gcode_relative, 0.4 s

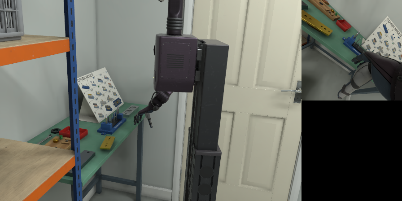R 174 -312 58, 2 0 -100, 94 -33 2, 81, tips 12 -10 103, 18 88 105, 4 89 106, -11 79 104, -24 72 92. Base. Camera 122 1183 663, 1 -96 -30, -100 -2 4

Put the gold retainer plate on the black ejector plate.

G91 G1 X7.9 Y8.4 Z-0.1 A0.0 B0.0 C0.5 S75.5
M100 (thumb) 0.0 6.0 0.7
M100 (index) 0.0 -8.0 1.1
M100 (middle) -0.2 0.6 -0.9
M100 (ring) -0.1 -4.1 -0.5
M100 (little) 1.2 0.4 0.0
